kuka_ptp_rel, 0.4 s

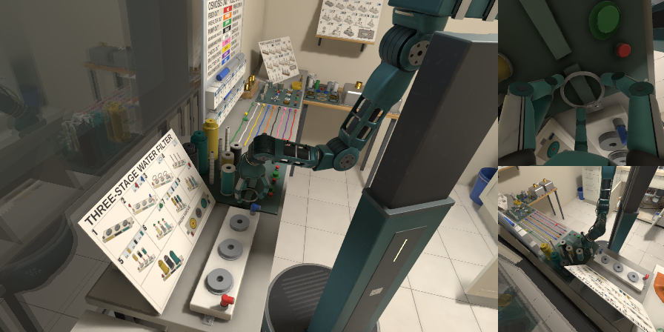R joints -84 10 95 -39 -96 -107, 185 360 26, 0 0 -100, -100 -7 0, 69, tips 0 -39 152, 38 22 152, -39 22 152. Torso joints 764. Base. Camera -564 664 697, 77 -30 -56, -31 -95 9

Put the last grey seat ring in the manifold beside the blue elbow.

PTP_REL {A1 -1.79, A2 3.82, A3 10.19, A4 -2.28, A5 -11.34, A6 -8.32}
GRIP(53.6)
